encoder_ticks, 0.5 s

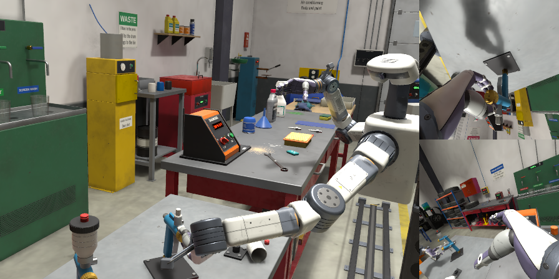R joints 66 49 -24 126 85 -58 75, 452 -77 470, -1 90 -43, 94 16 31, 96, tips 15 -12 123, 21 106 124, 4 106 125, -13 107 122, -28 104 102. L joints 26 73 2 29 113 -104 111, 441 697 153, 85 -53 1, 23 37 90, 31, tips 15 -24 124, 24 -70 125, 7 -69 126, -10 -40 66, -21 -39 59. Torso joints 607. Base. Camera -90 1501 654, 49 -84 -24, -86 -51 5
2800,2611,1772,3481,3013,1386,2896,96,15,-12,123,21,106,124,4,106,125,-13,107,122,-28,104,102,2348,2873,2073,2376,3334,861,3314,31,15,-24,124,24,-70,125,7,-69,126,-10,-40,66,-21,-39,59,607,0,0,2048

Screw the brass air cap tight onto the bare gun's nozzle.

2799,2611,1773,3482,3014,1386,2895,96,15,-12,123,21,106,124,4,106,125,-13,107,122,-28,104,102,2352,2871,2072,2376,3331,858,3321,12,17,-45,118,22,-59,122,5,-58,121,-10,-40,63,-20,-39,56,607,0,0,2048
